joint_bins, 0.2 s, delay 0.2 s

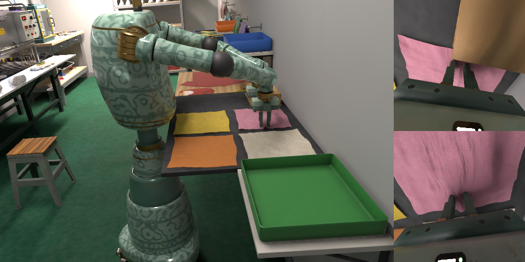R joints 80 10 -107 56 -113 80 -65, 542 -96 13, 0 -1 -100, 100 -1 0, 21. L joints 75 9 -95 52 105 -86 -20, 549 89 14, 0 0 -100, 100 -1 0, 21. Torso joints 435. Base. Camera 259 -1357 583, -1 91 -42, 100 -2 -7

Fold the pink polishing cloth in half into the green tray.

128 127 128 126 129 128 126 47 128 128 128 127 128 128 128 46 128 128 128 128
